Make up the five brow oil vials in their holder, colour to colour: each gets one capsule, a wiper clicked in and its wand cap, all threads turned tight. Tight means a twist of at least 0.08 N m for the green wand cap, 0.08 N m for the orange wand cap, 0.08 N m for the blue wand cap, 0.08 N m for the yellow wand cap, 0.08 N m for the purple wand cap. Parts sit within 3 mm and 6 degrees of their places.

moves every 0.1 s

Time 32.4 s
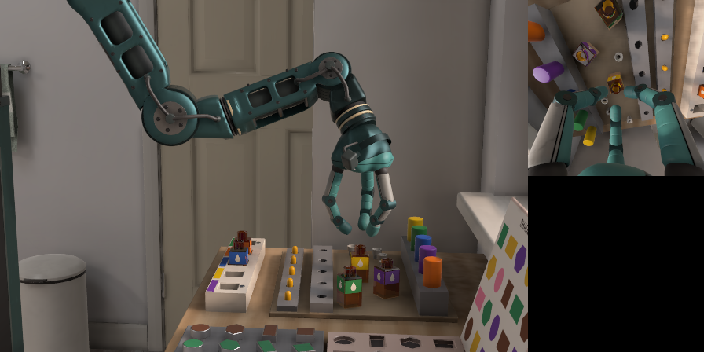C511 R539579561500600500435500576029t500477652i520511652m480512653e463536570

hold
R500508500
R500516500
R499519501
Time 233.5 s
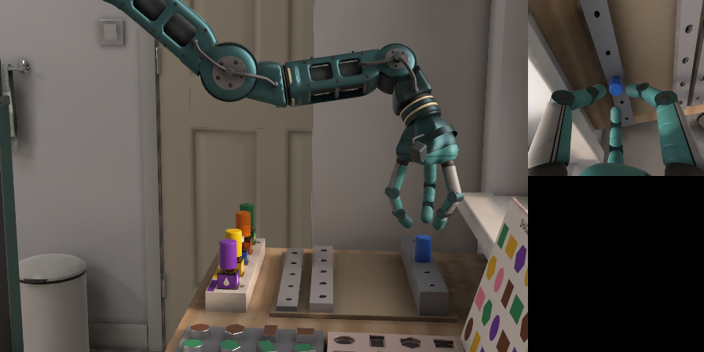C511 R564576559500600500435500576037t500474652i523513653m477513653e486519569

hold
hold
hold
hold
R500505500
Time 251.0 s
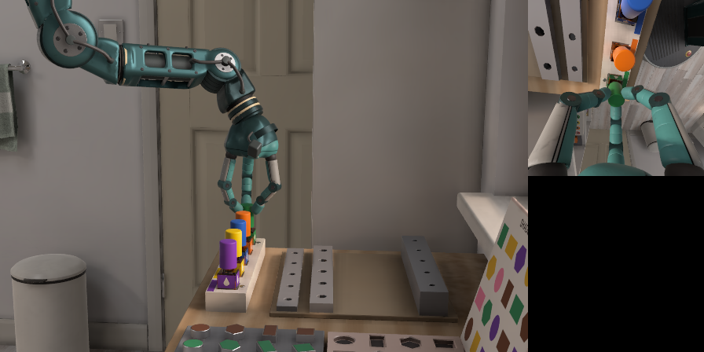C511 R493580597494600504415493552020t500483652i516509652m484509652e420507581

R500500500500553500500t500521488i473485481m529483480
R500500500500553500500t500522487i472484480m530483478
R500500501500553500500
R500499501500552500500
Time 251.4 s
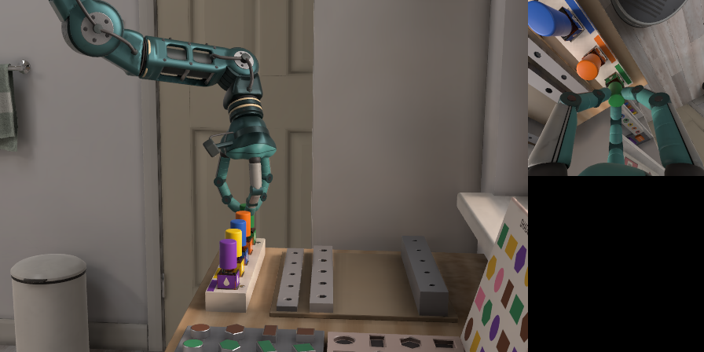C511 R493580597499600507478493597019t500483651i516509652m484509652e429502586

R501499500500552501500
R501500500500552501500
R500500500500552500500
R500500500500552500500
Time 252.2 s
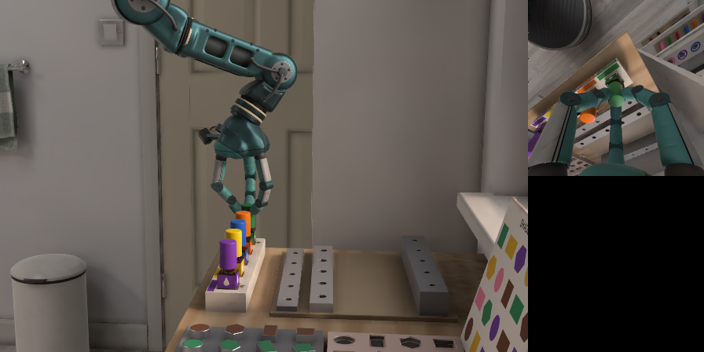C511 R493580597507600501597493523019t500483651i515509652m484509652e449490587

R501500500501553500500
R501500500501552500500
R501500501500552499500
R501501501500553499500
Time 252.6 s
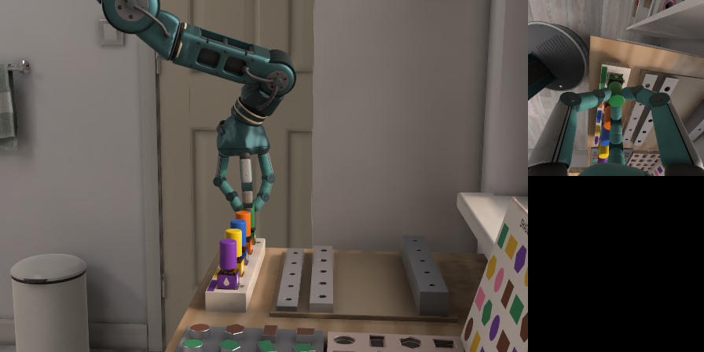C511 R493580597506600495585493448019t500483651i515509652m484509652e446493581

R501501500501553499500
R501501500501553499500
R501501500501553499500
R501500500500553499500
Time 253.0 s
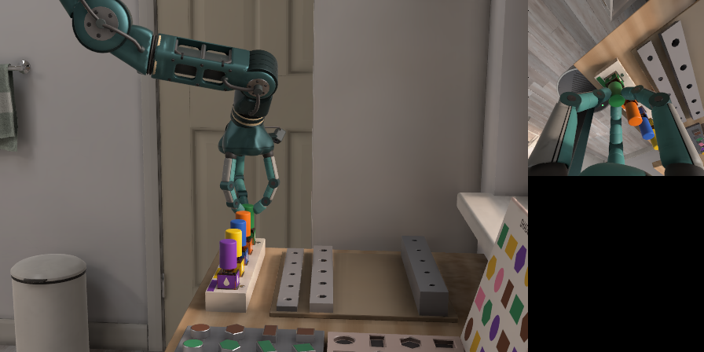C511 R493580597500600493523493403019t500483651i515509652m484509652e436500577

R501500500500553499500
R501500500500553498500
R501500500500553498500
R501500500500553498500
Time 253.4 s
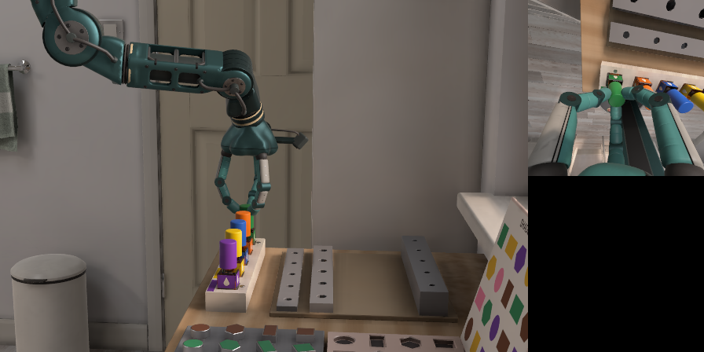C511 R493580597495600494448492415019t500483651i516509652m484509652e424506576

R501500499500552499500t500521488i472485480
R501500500500546499500i472485480
R501500500500537499500i472485480
R501500501500521499500i471485480
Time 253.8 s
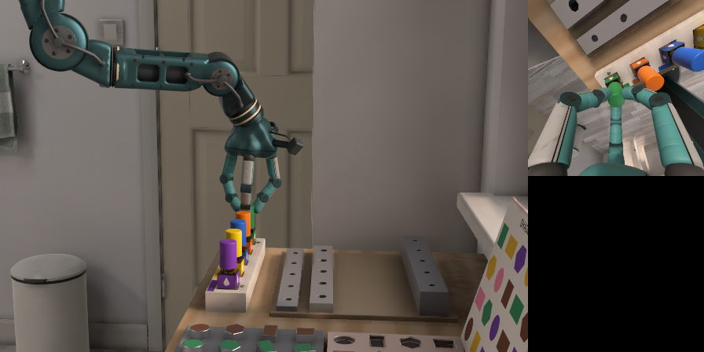C511 R493580597493600498408493461019t500483651i516509652m484509652e418508577

R500500500500508499500t500516492i477489486m524486484
R500500500t500514493i479490487m522487486
Ri479490487
Rt500511495i484492491m517490490
R500499500t500504498i494497497m506496497
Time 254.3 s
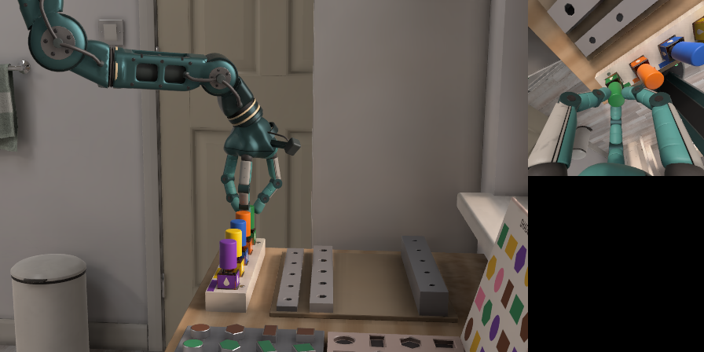C511 R493580597494600498407494464020t500482652i516509652m484509652e417508578

R500499500500499500500t500499500i500500501m499500500
Ri501500500
R500499500500499500500t500499500i501501500m499501500
Rt500498499i502501499m499501499
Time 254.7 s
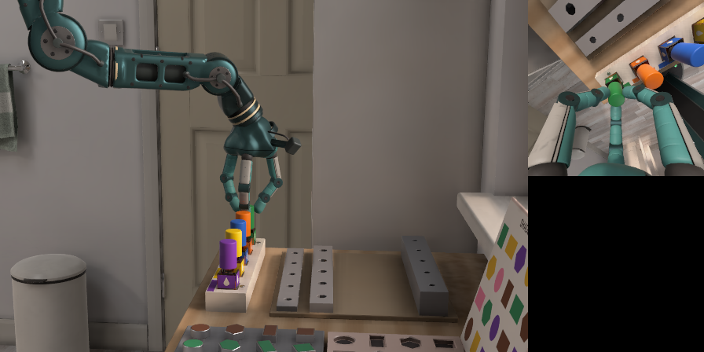C511 R493580597494600498407494463025t500480652i518510653m481511653e417508578

R500500500500497500500t500495500i504502500m496502500
R500500500500486500500t500495500i504502500m496502500
R500500500500472500500t500496501
R500500500500460500500
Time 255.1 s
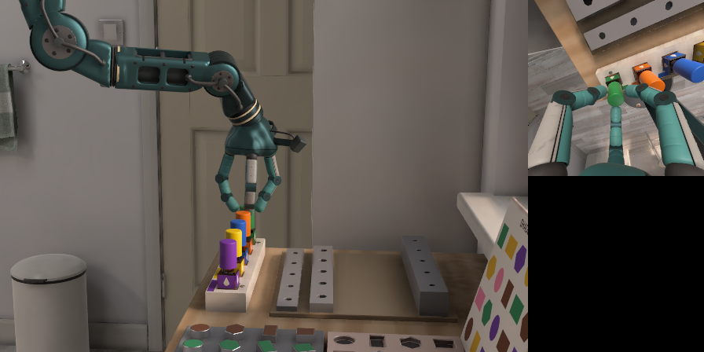C511 R493580597495600496422493438034t500475652i522512652m478513653e418507577

R500500500500452500500
R500500500500448500500
R500500500500447500500
R500500500500448500500
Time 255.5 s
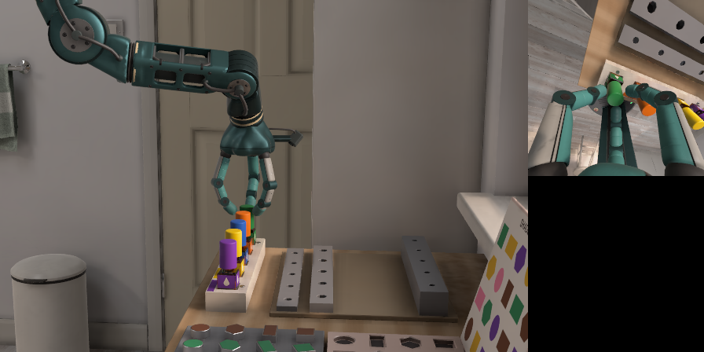C511 R493580597498600493478493403034t500475652i522513652m477513653e426505576

R501500500500448500500
R500500500500447500500
R500499500500447500500
R500499500500448500500
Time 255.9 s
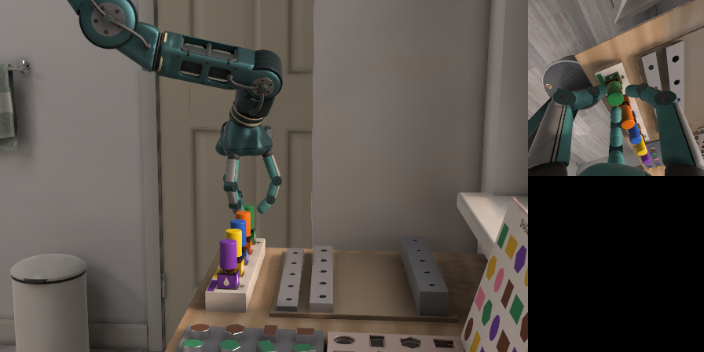C511 R493580597504600494554493416034t500475652i522513652m477513653e438499578

R500500500500448500500
R500500500500448500500
R500499500500448501500
R500500500499448501500
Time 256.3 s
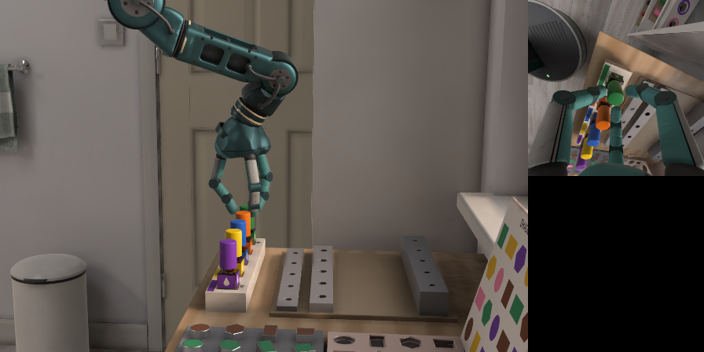C511 R493580597507600499599493488034t500475652i522513652m477513653e448491583

R500500500499448500500
R500499500500448500500
R499499500500448500500
R500500500500448500500
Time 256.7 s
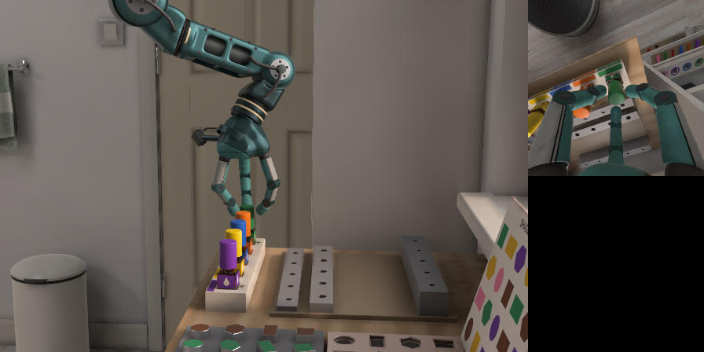C511 R493580597506600505578493562034t500475652i522513652m477513653e448490588

R500500500500448500500
R500500500500448500500
R500501500500448499500
R500500500500448499500
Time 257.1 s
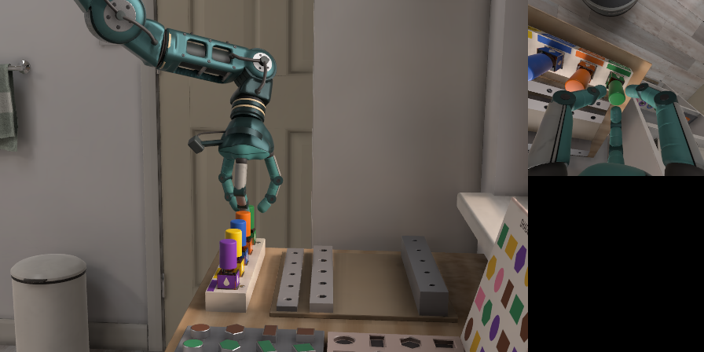C511 R493580597501600508511492599034t500475652i522513652m477513653e438497589

R500500500499448500500
R500500500499448500500
R499500501500448500500
R499500500501448500500
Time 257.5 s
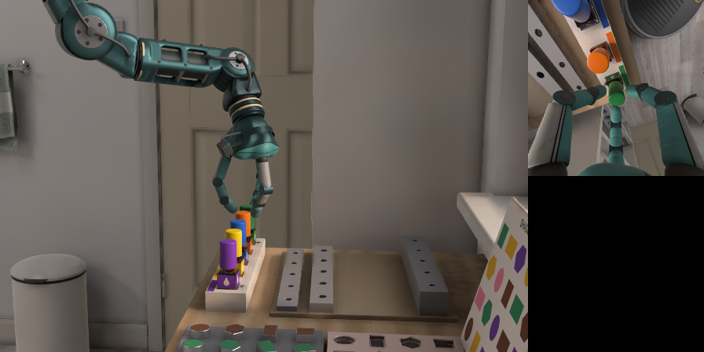C511 R493580597495600506438493578034t500475652i522513652m477513653e427504585

R500501500501448499500
R500501500500448499500
R500500500500449499500
R500499500500455499500
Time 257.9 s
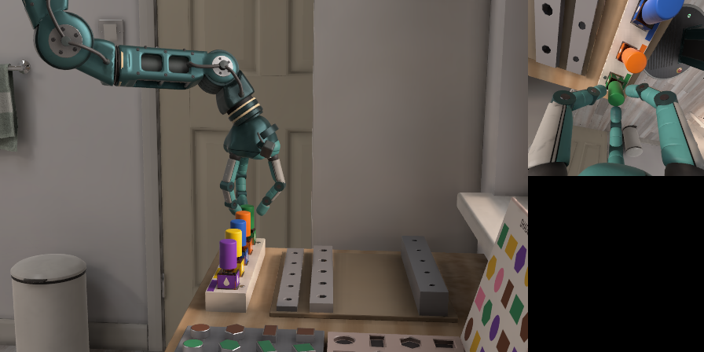C511 R493580597493600501401493513034t500475652i522513652m477513653e419507580

R501500499500464499500
R500500499500479500500
R500500499500492500500
hold
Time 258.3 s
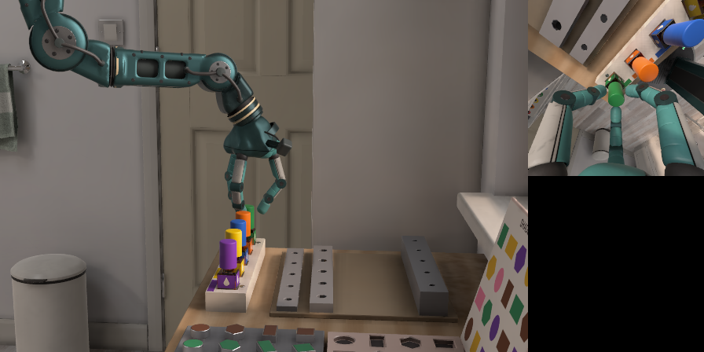C511 R493580597493600499401493487034t500475652i522513652m477513653e417508578

R500500500
hold
hold
R499500500
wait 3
Rt500505500i496498500m505497500
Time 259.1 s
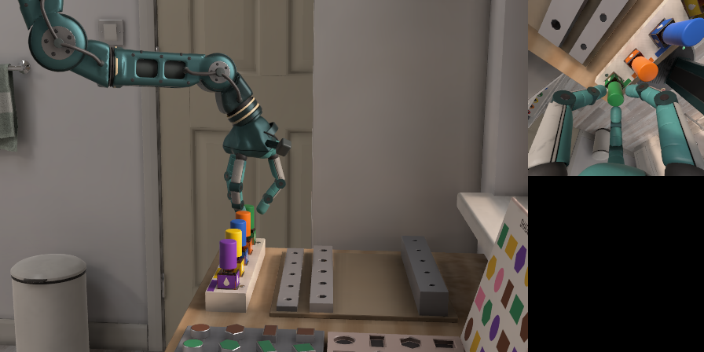C511 R493580597493600499401493487034t500475652i522513652m478513653e417508578

R500500500500501500500
Rt500505500i496498500m505497500
Rt500505500i496497500m505497500
R500500500500501500500t500505500i496498500m505497500
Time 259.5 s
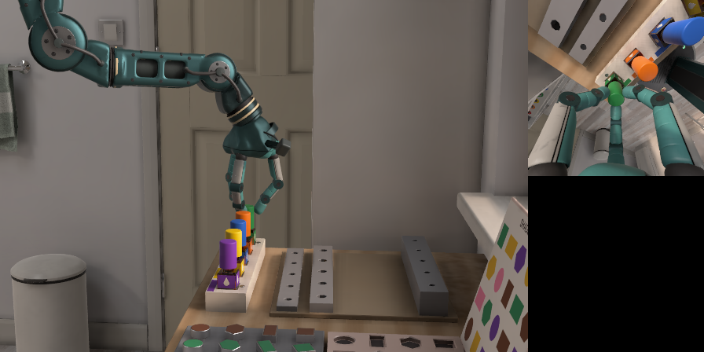C511 R493580597493600499401493488023t500481653i517510653m482510653e417508578

R500500500500503500500t500499500i496497500m501500499
R500500499500514500500t500506497i493496496m508495495
R500501500500528500500t500515492i482490489m520489488
R500501500500540500500t500523488i475486483m528484482
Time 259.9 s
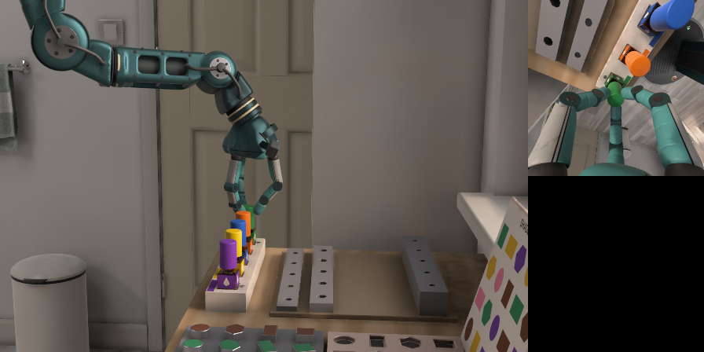C511 R493580597493600502402493517020t500482652i515509652m483510652e417508579

R500500500500548501500t500519490i479488486m524486485
R500500500500552501500t500521489i477486484m526485483
R500500500500553500500t500523488i474485482m529483480
R500500500499553500500t500524487i473484481m530482479
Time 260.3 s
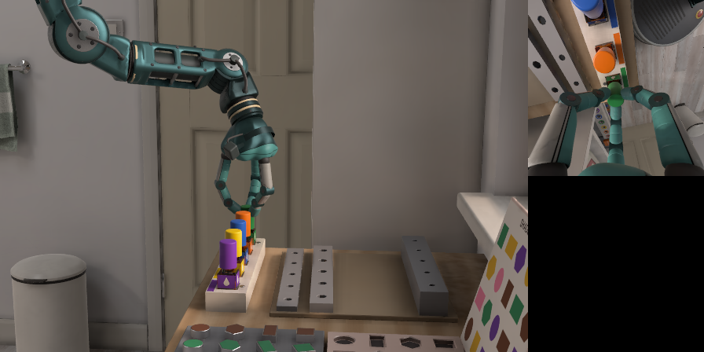C511 R493580597496600506442493581019t500482652i515509651m484509652e424505584

R500499500499552500500
R500499500500552500500
R500500500500552500500
R500500500500552501500
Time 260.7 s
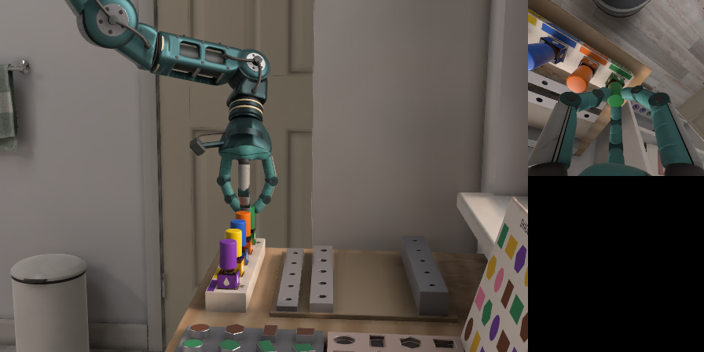C511 R493580597502600507516493598019t500482652i515509651m484509652e435499588

R500500500500552501500
R500500500500552500500
R500499500500552500500
R500499500500552500500
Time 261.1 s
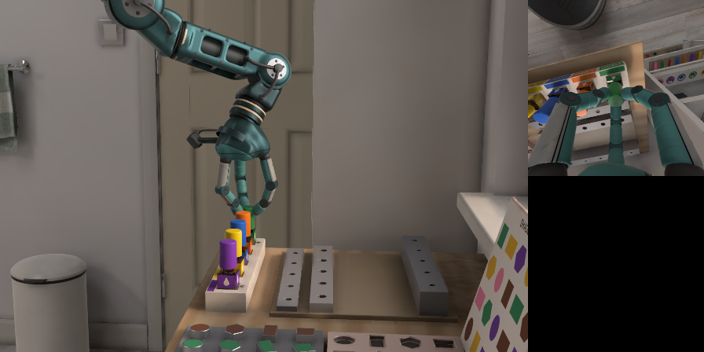C511 R493580597506600504581493558019t500482652i515509651m484509652e446491589

R500500500500553500500
R500500500500553500500
R501500500501552500500
R501500500501552500500
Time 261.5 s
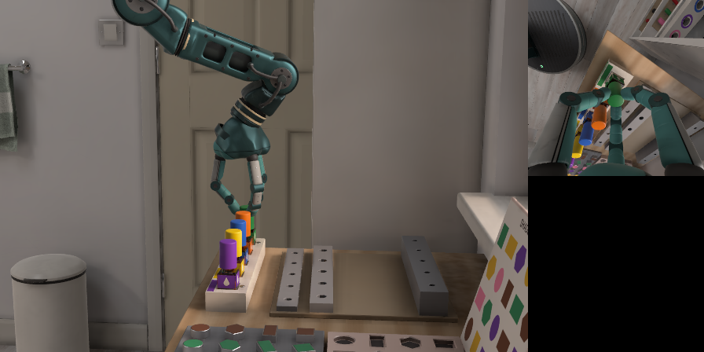C511 R493580597507600499598493483019t500482652i515509651m484509652e449490584

R500500499500552500500m529482479
R500500499500552500500m529482479
R500500500500552499500m529481479
R500501500500552499500m529481479
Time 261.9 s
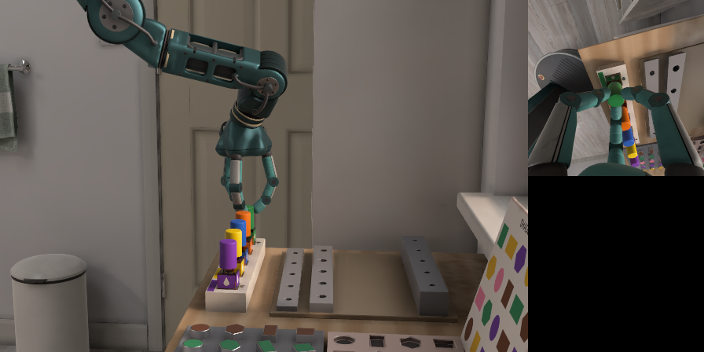C511 R493580598504600494558493419019t500482652i515509651m484509652e441497579

R500501499500552499500m529481479
R501500499500552500500m529481479
R501500499500552500500m529481479
R500501499499553499500m529481479
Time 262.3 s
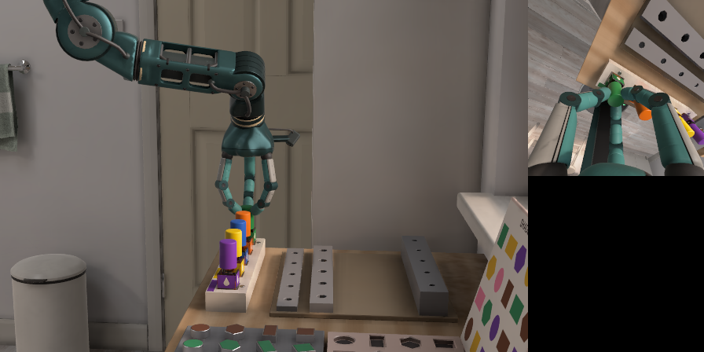C511 R493580597498600494483493402019t500482652i515509651m484509652e429503576

R500501499499552499500m529481479
R500501500499552499500m529481479
R500500499499551499500m529481479
R500500499499545499500m529481479
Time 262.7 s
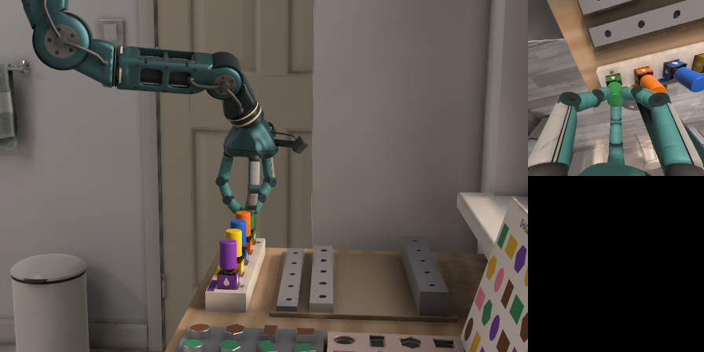C511 R493581597494600496420493440019t500482652i515509651m484509652e420507577

R500500500499537499500m529481479
R500500500500522500500m529481479
R499500500500509500500m530480478
Rm530480478
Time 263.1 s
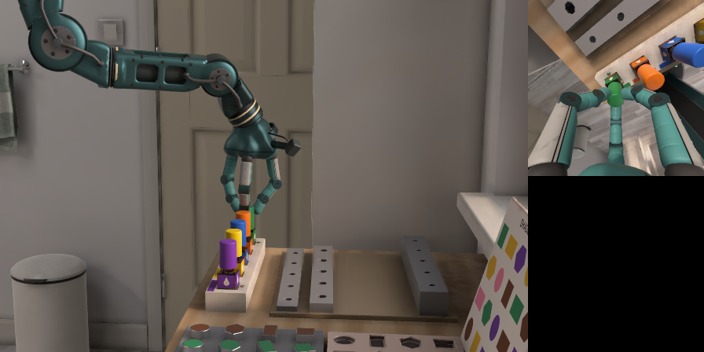C511 R493581597494600498407494463019t500483652i514508651m483510653e417508577

Rm529480478
Rt500518491i479488487m523484485
Rt500506497i493496496m508494496
Rt500499500i501500500m499500500
Rt500499500
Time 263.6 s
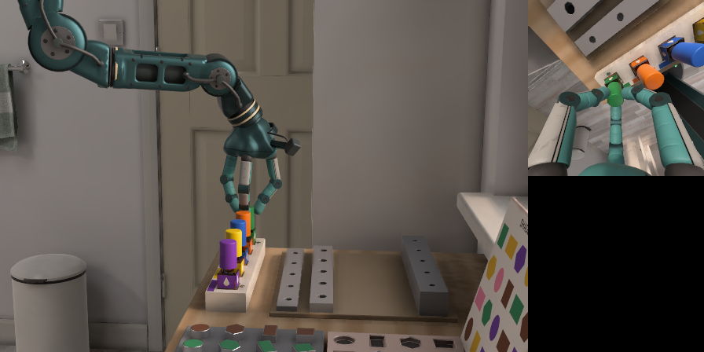C511 R493580597494600498407493463023t500480652i516509652m482510653e417508578

Rt500499500i501501500m499501500
Rt500498500i501501500m498501500
Rt500495500i505503500m496503500
Rt500495500i505503500m496502499
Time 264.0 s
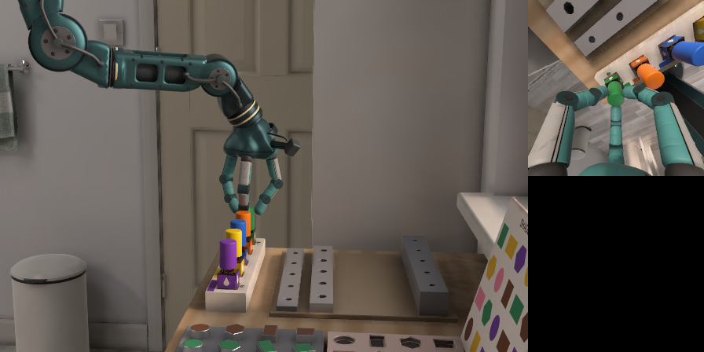C511 R493581597494600498407493464030t500477652i519511652m479512653e417508578

hold
hold
hold
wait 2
Rm501500500
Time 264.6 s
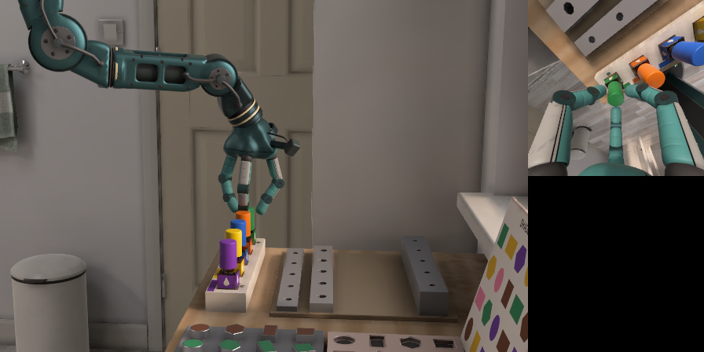C511 R493581597494600498407493464035t500474652i522512652m477513652e417508578

R500498500500498500500
R500491500500487500500
R499484499500474500500
R499484492501462499500
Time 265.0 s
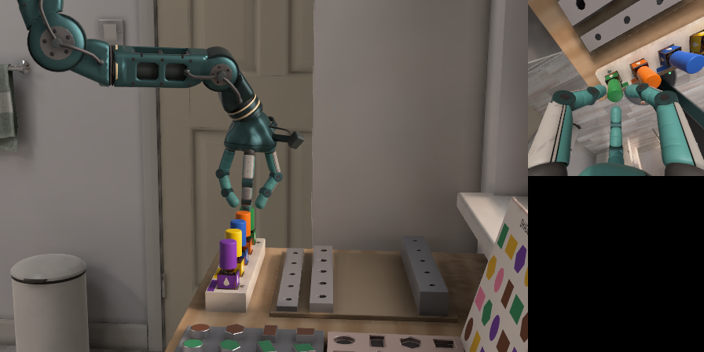C511 R493577597494600496416493446034t500474652i522513652m478513652e417508577

R498489484501455499500
R499494479501452499500
R499498476501451500500
R498502475501450500500
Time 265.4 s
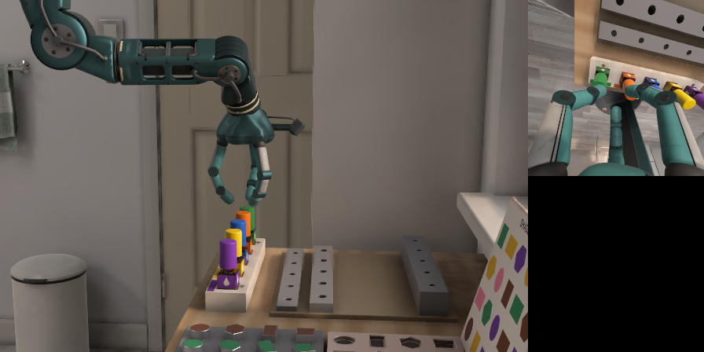C511 R492574589499600495470495405034t500474652i522513652m478513652e422506573

R498505477501450500500
R499510485500450500500
R500515494500450501500
R500511500500455501500
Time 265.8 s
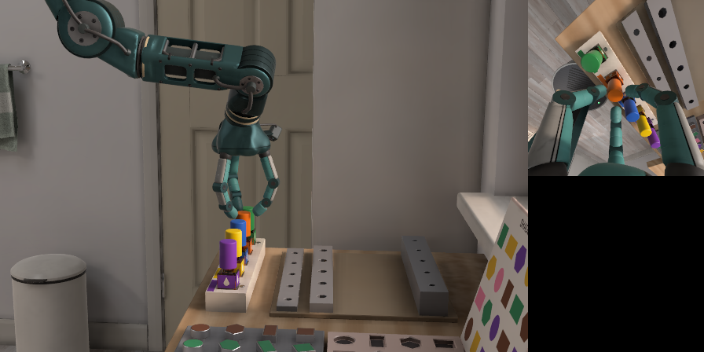C511 R491578582502600497544496410034t500474652i522513652m478513652e435501571

R500503501500460500500
R500500500500457500500
R500500500500451500500
R500500501500448500500
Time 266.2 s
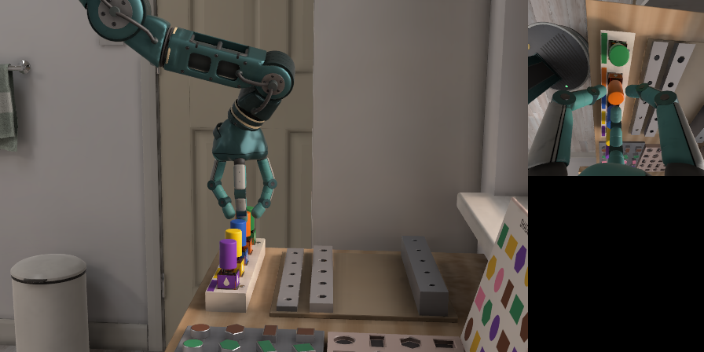C511 R491579582504600499590496457034t500474652i522513652m478513652e444495574

R500500500500447500500
R500500500500447500500
R501500501499447500500
R500500501499447500500
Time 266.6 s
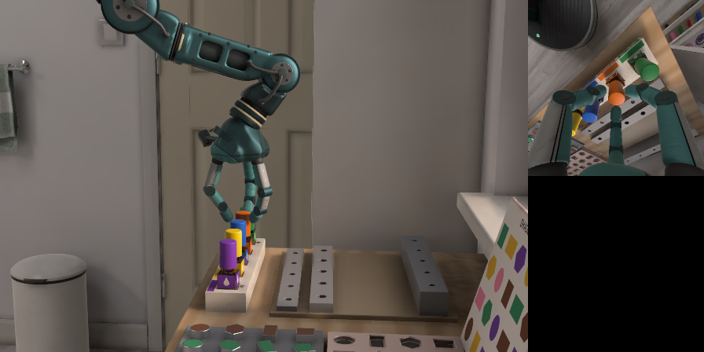C511 R492579582504600502594496534034t500474652i522513652m478513652e446493579

R500500500500447500500
R499500500500447500500
R499500500499447500500
R500500500499447499500
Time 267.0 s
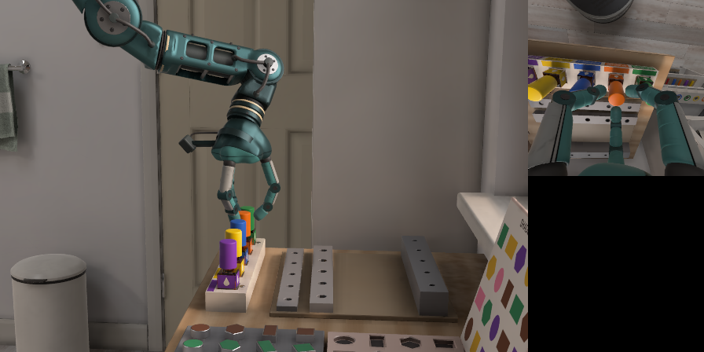C511 R491579582501600504541496591034t500474652i522513652m478513652e437499582

R500500500500447499500
R499500500500447500500
R499500500500447500500
R499500500500447500500
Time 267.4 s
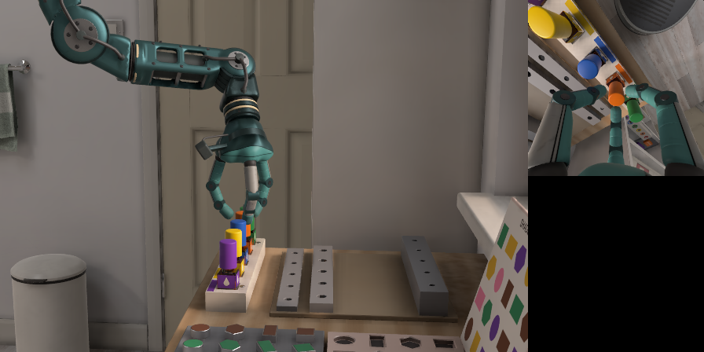C511 R492579582499600504463496593034t500474652i522513652m478513652e424505580

R500500500500447500500
R500500500500448499500
R500500500500449499500
R500500500500454499500
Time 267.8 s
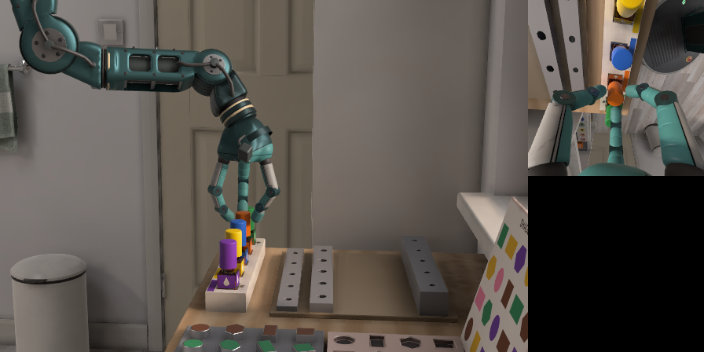C511 R491579582496600502408496539034t500474652i522513652m478513652e413509576

R501500499500461499500
R500500499500476499500
R500500499500491500500
R500500499500498500500
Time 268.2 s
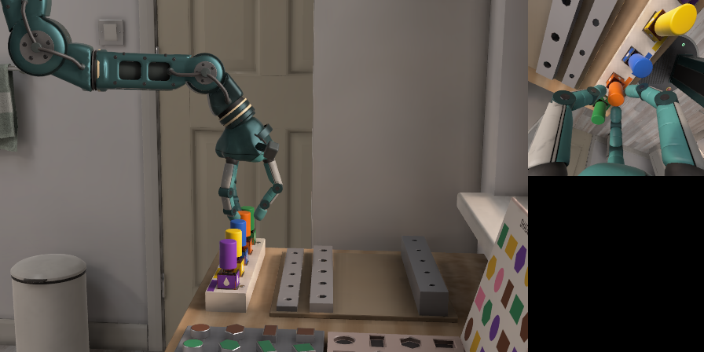C511 R492579582497600500400497502034t500474652i522513652m478513652e411509574

R500500500
hold
hold
R499501500500501501500t500502500i499500500m501500500
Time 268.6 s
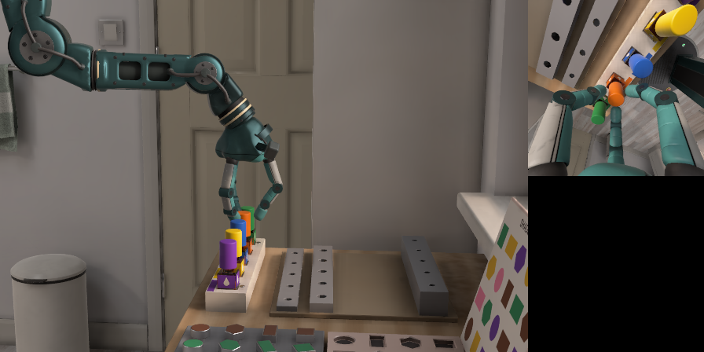C511 R492579582497600500400497502034t500474652i522513652m478513652e411509574

R499502501t500505500i497498500m504498500
R499501501
Rt500505500i497498500m504498500
R500500500500501500500t500505500i496498500m504498500
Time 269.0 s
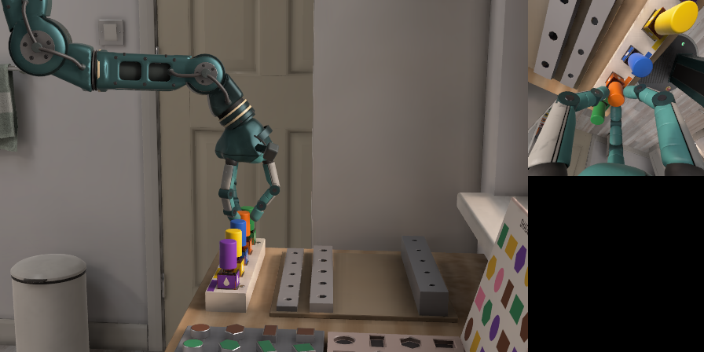C511 R491579582496600500400496503025t500480653i519511652m482511652e411509574

R500500500500503500500t500505500m504498500
R500500500500514500500t500499500i496498500m499500500
R500500500500528501500t500505497i494497497m507496497
R500501500500540501500t500515492i483490490m518490489
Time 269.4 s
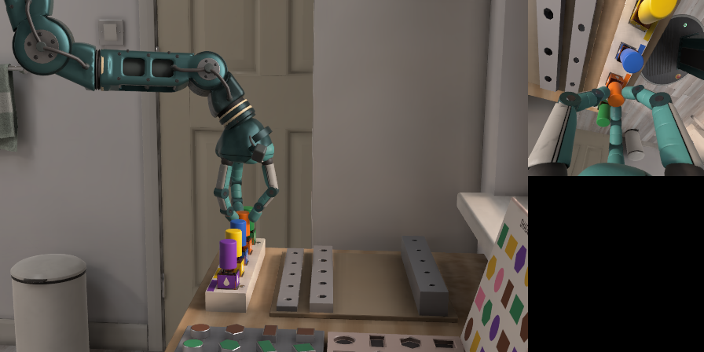C511 R491579582496600501403496524023t500481653i517510652m482510653e412509575

R500500500499546500500t500524487i475485482m528484481
R500500500499550500500t500524486i473485481m529483479
R501500500500552500500t500524487m528483481
R501500500500553500500
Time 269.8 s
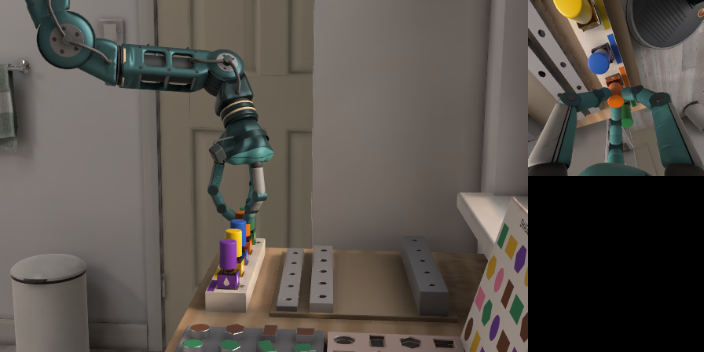C511 R491580582498600504452496588019t500483652i515509651m483510651e420507579

R500499501499553500500
R500499501499552500500
R500500500500552500500
R500500499500552501500
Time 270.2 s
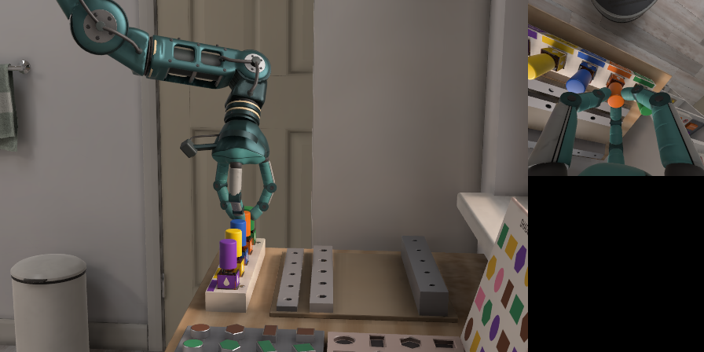C511 R491580582501600504529496596019t500483652i515509651m483510651e433501582

R501499500500552501500
R501499500500552500500
R500500500500552500500
R500500499500552500500
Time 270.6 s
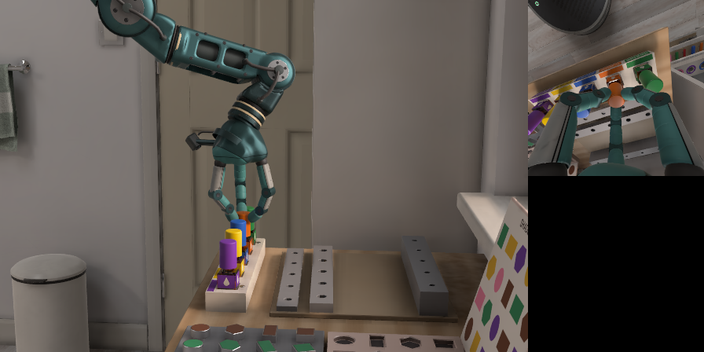C511 R491580583503600502588496547019t500483652i515509651m483510651e445494581

R500499499500552500500
R500500500500552500500
R500500500500552500500m528483480
R500500499500552500500m528483481
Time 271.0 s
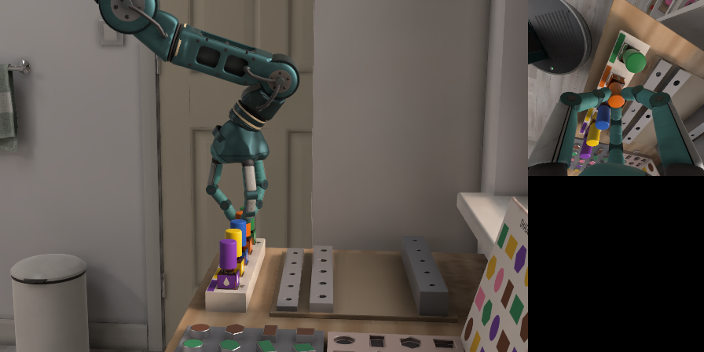C511 R491580583503600499596496471019t500483652i515509651m483510651e447493576

R500500499500552500500m528482481
R500500500500553500500m528482481
R500500500500552500500m528482481
R500501500500552499500m528482480
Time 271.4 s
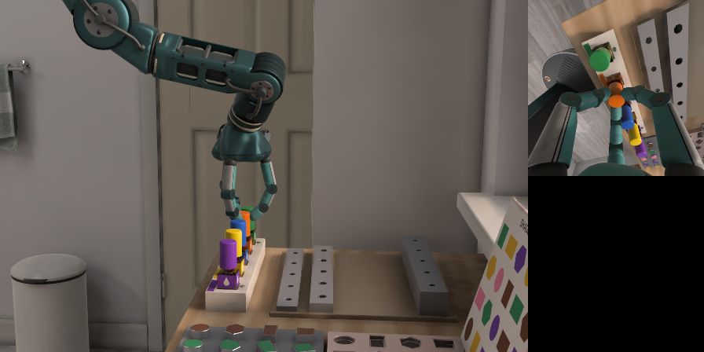C511 R491580583501600497547496412019t500483652i515509651m484510652e438499571

R500501499500553499500i475485483m528482480
R499500499500552500500m528482480
R500500500500552500500m528482480
R500500500499552499500m528482480
